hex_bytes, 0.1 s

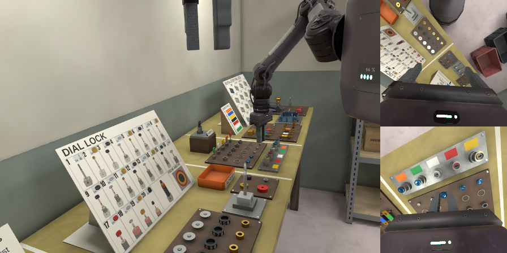R 281 401 1151, 0 100 0, -69 0 -72, 17. L 24 -4 448, 0 100 0, 31 0 -95, 110. Base. Camera 471, -2 27 96, 100 6 0

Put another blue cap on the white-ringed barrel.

8C87C2813800800800FFF800800800800800800000800800800
